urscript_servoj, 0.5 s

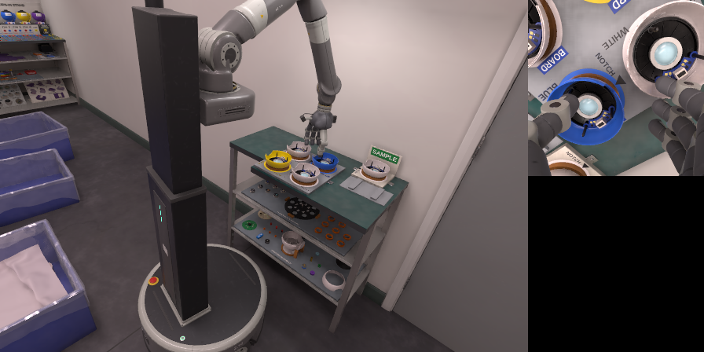R joints -7 53 -13 106 19 27 -93, 572 -26 95, 0 0 -100, 48 88 0, 90, tips 0 -57 176, 30 55 179, 0 56 179, -30 55 178. Torso joints 929. Base. Camera -406 -824 674, 55 65 -53, 79 -60 9
servoj([-0.1308, 0.9227, -0.2200, 1.8538, 0.3305, 0.4794, -1.6179])
rq_move(105)
set_thumb([0.000, -0.057, 0.176])
set_index([0.030, 0.055, 0.179])
set_middle([0.000, 0.056, 0.179])
set_ring([-0.030, 0.055, 0.178])
set_torso([0.929])
set_base([0.000, 0.000, 0.0000])

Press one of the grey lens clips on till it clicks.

servoj([-0.2014, 0.8808, -0.0868, 1.9048, 0.0772, 0.4222, -1.8996])
rq_move(104)
set_thumb([0.000, -0.058, 0.176])
set_index([0.030, 0.055, 0.178])
set_ring([-0.030, 0.056, 0.178])
set_base([0.000, 0.000, 0.0002])
